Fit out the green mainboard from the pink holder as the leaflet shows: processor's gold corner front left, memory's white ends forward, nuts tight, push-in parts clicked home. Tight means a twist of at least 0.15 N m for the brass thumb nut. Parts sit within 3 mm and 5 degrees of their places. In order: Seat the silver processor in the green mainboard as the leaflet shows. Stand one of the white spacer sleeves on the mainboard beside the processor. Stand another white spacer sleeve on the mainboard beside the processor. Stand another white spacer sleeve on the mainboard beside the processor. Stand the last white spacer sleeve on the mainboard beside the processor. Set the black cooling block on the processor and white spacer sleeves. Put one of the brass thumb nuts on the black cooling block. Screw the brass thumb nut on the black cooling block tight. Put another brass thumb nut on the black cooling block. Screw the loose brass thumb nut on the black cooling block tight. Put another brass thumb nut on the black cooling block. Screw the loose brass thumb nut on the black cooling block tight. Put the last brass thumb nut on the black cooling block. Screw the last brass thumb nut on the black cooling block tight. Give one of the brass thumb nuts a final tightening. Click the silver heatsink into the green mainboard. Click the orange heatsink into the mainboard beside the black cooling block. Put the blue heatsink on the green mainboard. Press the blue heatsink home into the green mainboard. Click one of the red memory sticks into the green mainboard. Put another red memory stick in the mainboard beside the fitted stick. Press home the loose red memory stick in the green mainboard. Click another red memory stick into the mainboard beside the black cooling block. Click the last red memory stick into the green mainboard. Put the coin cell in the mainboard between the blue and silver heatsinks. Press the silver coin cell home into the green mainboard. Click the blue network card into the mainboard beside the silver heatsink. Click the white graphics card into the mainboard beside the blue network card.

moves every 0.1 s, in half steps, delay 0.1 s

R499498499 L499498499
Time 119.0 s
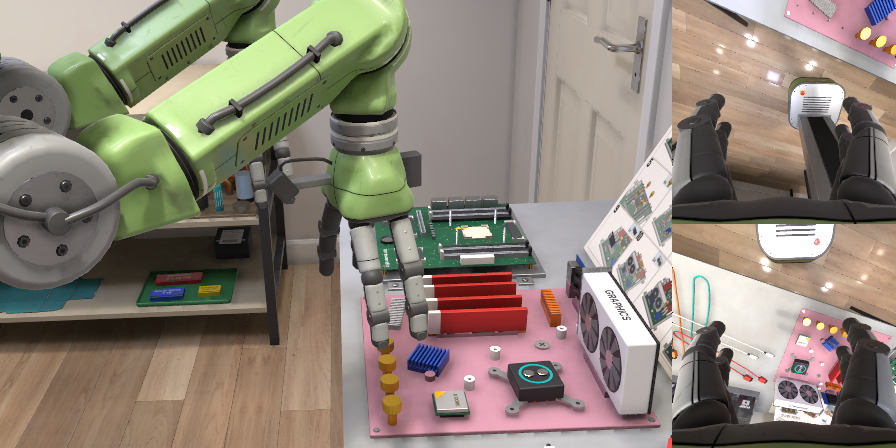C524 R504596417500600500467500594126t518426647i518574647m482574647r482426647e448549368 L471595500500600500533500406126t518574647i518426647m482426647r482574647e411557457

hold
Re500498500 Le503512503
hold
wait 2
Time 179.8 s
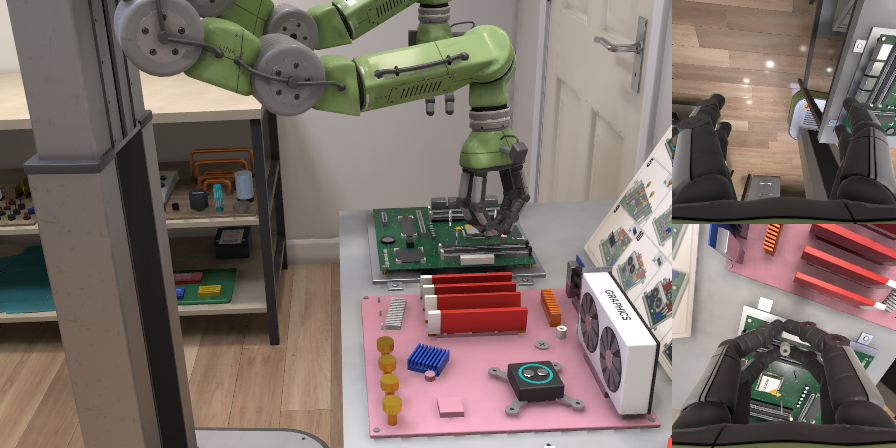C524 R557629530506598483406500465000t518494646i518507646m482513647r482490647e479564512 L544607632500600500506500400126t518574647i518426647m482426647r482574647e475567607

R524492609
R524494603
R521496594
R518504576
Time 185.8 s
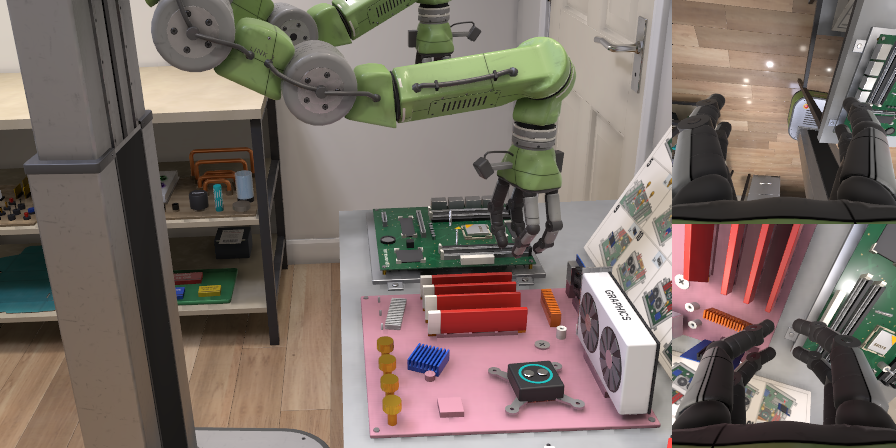C524 R563631513493600498467500594020t518482647i518518647m482518646r482482646e491566506 L544607632500600500506500400126t518574647i518426647m482426647r482574647e475567607

R503498427500580494500
R505496422499580496500
R508496417499576496500
R509498415499572496500
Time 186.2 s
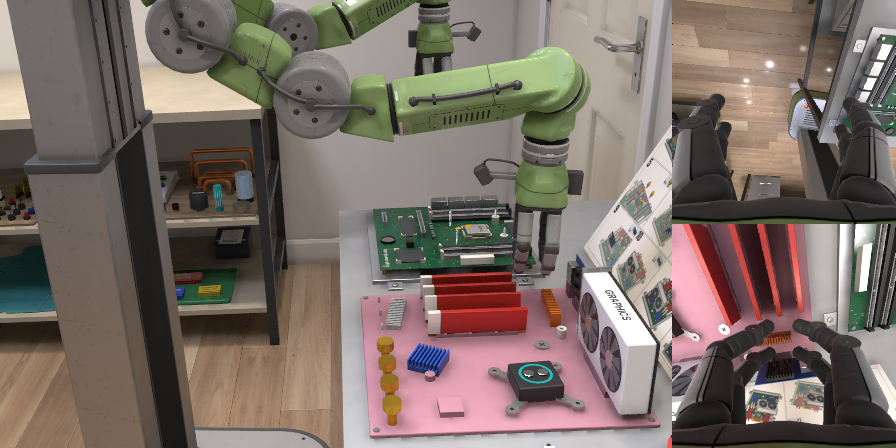C524 R564630498496600501523500597020t518482647i518518647m482518646r482482646e490568499 L544607632500600500506500400126t518574647i518426647m482426647r482574647e475567607

R507506425497558497500
R507512442497542497500
R503520468499522499500
R500522489499508499500
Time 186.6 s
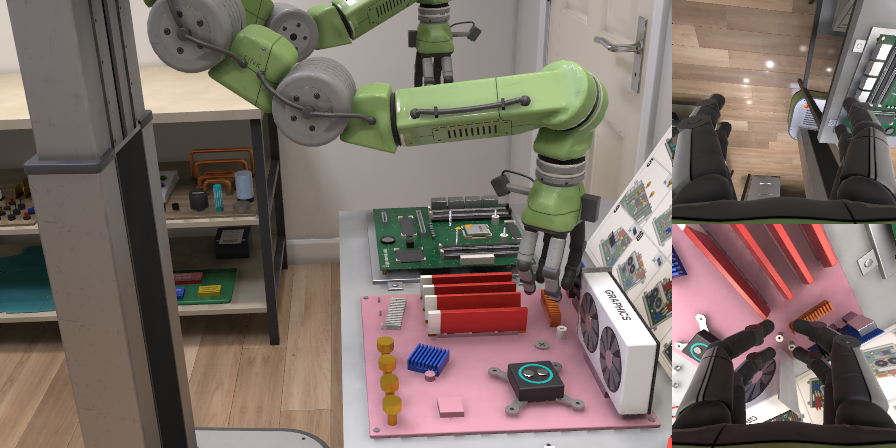C524 R566632483498600502561499579020t518482647i518518647m482518646r482482646e491568493 L544607632500600500506500400126t518574647i518426647m482426647r482574647e475567607

R497514500
hold
hold
hold
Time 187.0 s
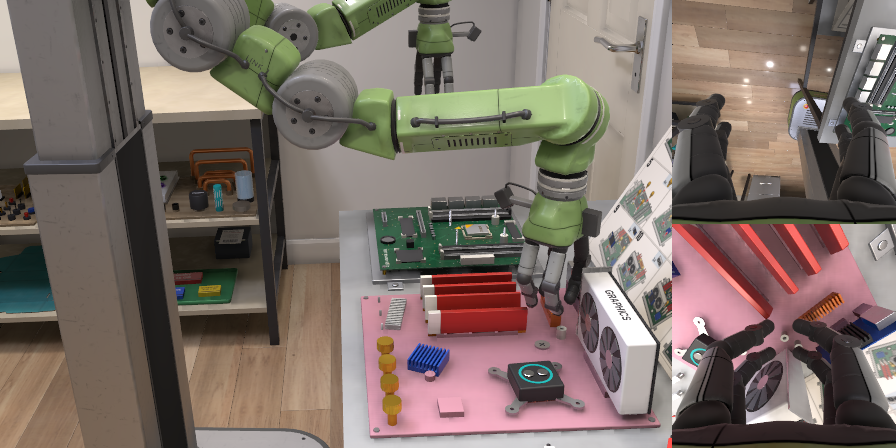C524 R566635481499600502564500577020t518482647i518518647m482518646r482482646e491569493 L544607632500600500506500400126t518574647i518426647m482426647r482574647e475567607

Rt500494499i500503499
Rt500491501i500506501
Rt500489502i500507502
Rt500489501i500507501
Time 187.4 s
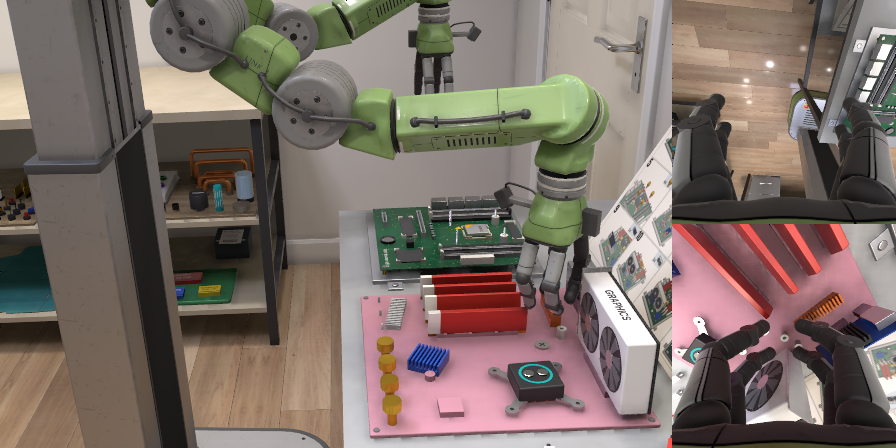C524 R566635481499600501564500577030t518475647i518521647m482518646r482482646e491569493 L544607632500600500506500400126t518574647i518426647m482426647r482574647e475567607

Rt500489501i500507501
Rt500489500i500507501
Rt500489500i500507501
Rt500489500i500507501
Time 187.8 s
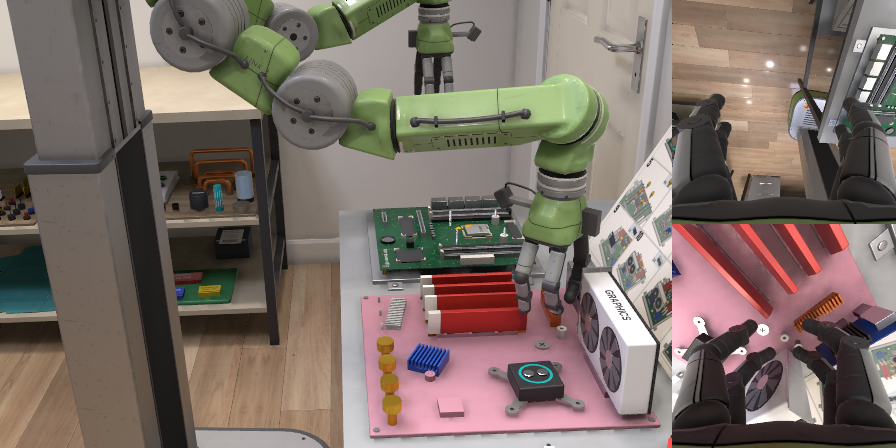C524 R566635481499600501564500577055t518459648i518531649m482518646r482482646e491569493 L544607632500600500506500400126t518574647i518426647m482426647r482574647e475567607

Rt500492500i500507501
Rt500494500i500507500
Rt500496500i500507500
Rt500497500i500507500
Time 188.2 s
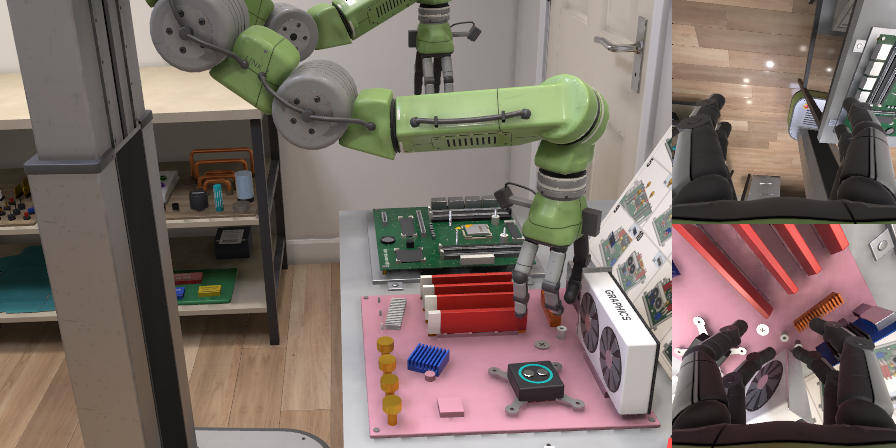C524 R566635481499600501564500577071t518451648i518538650m482518646r482482646e491569493 L544607632500600500506500400126t518574647i518426647m482426647r482574647e475567607

Rt500497500i500507500
Ri500507500
Rt500498500i500508499
Rt500498500i500508499
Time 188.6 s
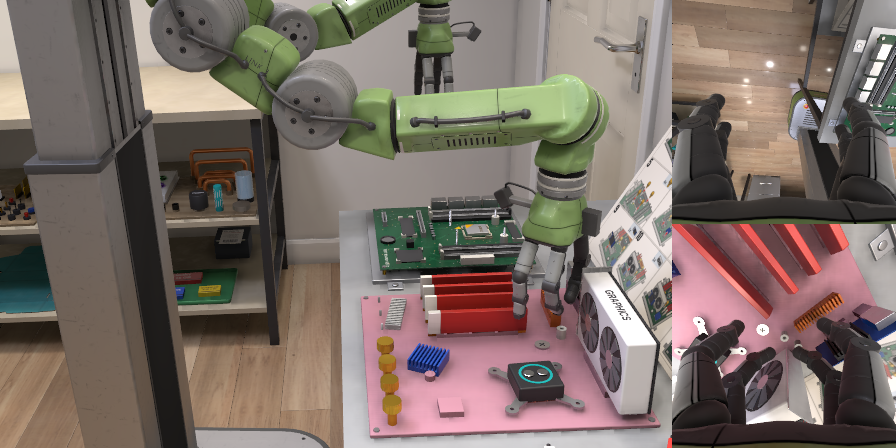C524 R566635481499600501564500577084t518447648i518547649m482518646r482482646e491569493 L544607632500600500506500400126t518574647i518426647m482426647r482574647e475567607

Ri500508499
Ri500507499
Rt500498500i500505499
Rt500498498i500507498
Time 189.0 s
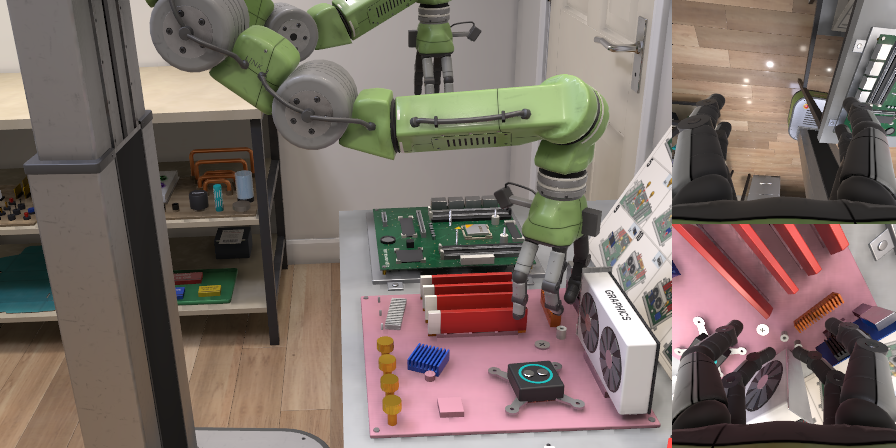C524 R566635481499600501564500577093t518446648i518555648m482518646r482482646e491569493 L544607632500600500506500400126t518574647i518426647m482426647r482574647e475567607

Rt500499501i500503500
Rt500500501
Rt500501501i500500501
Rt500498500i500501500
Ri500502500
hold
Rt500498500
Rt500498500i500502500
Rt500498500
Rt500498500i500502500
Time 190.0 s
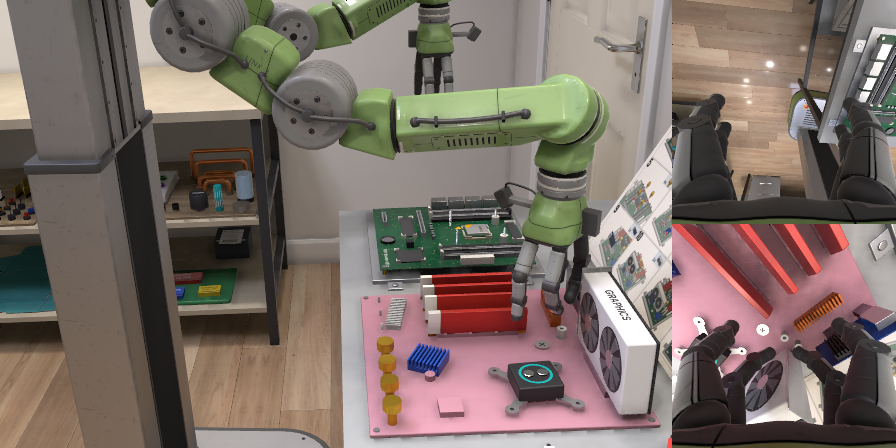C524 R566635481499600501564500577107t518440649i518563648m482518646r482482646e491569493 L544607632500600500506500400126t518574647i518426647m482426647r482574647e475567607

Rt500498500i500502500
Rt500498500
R499500499t500493499i500505499
R499506499t500493499i500505499
R499512499t500493499i500505499
R499516501t500494499i500504500
R499514501t500494499i500504500
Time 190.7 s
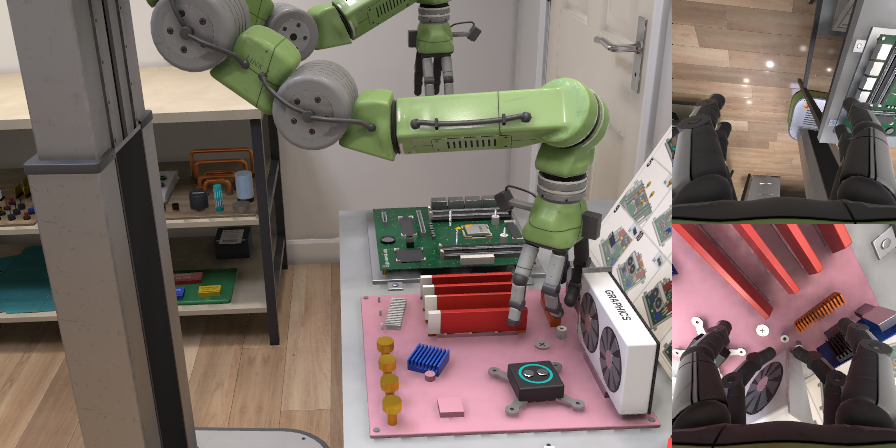C524 R566636481499600501564500577121t518432648i518569647m482518646r482482646e491569493 L544607632500600500506500400126t518574647i518426647m482426647r482574647e475567607

Rt500494498i500504499
R497502500499500501500t500495498
Rt500497499i500501500
R497498500500500500500
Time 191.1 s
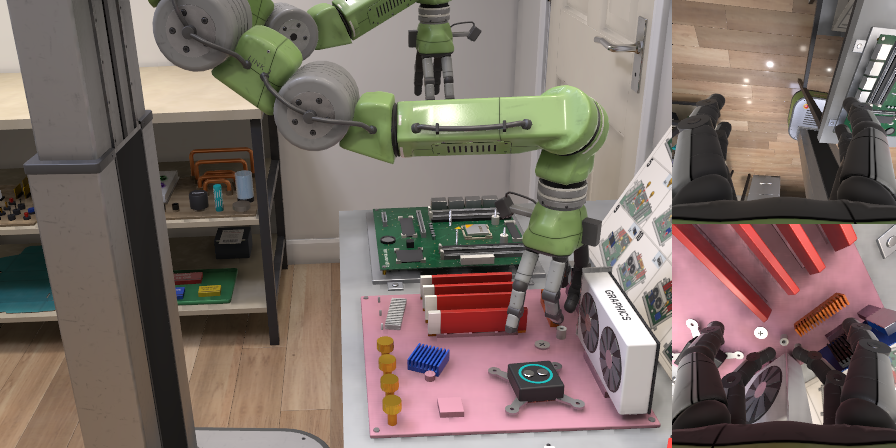C524 R567638481499600501564500577126t518424646i518574646m482518646r482482646e491569493 L544607632500600500506500400126t518574647i518426647m482426647r482574647e475567607

R499500499t500499500
R499514499t500498500
R497530500
R497532500
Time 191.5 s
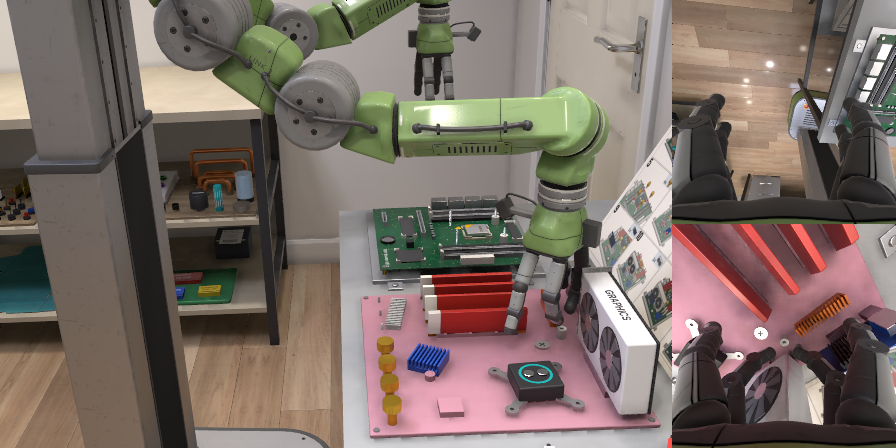C524 R567639481498600501564500577126t518422645i518574647m482518646r482482646e492569493 L544607632500600500506500400126t518574647i518426647m482426647r482574647e475567607

R499524501
R497512500
R497504500
hold
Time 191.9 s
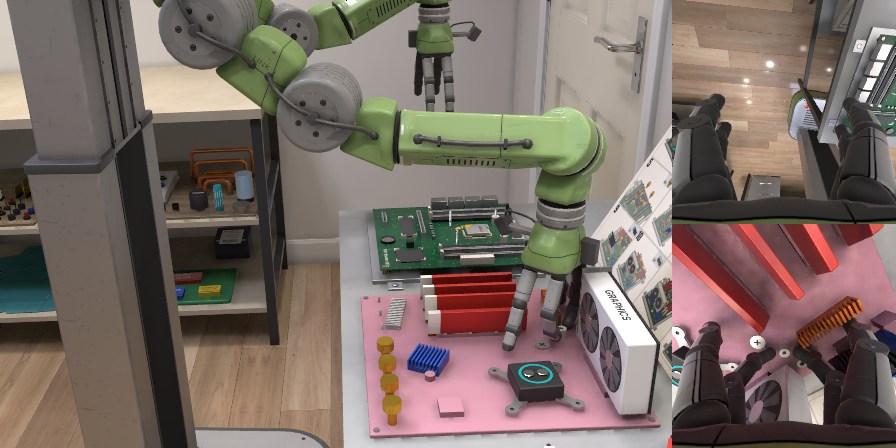C524 R566645481498600501564500577126t518421645i518574647m482518646r482482646e492570493 L544607632500600500506500400126t518574647i518426647m482426647r482574647e475567607

hold
Rm500496501r500504501
hold
Rm500495501r500504501
Rm500494499r500506500
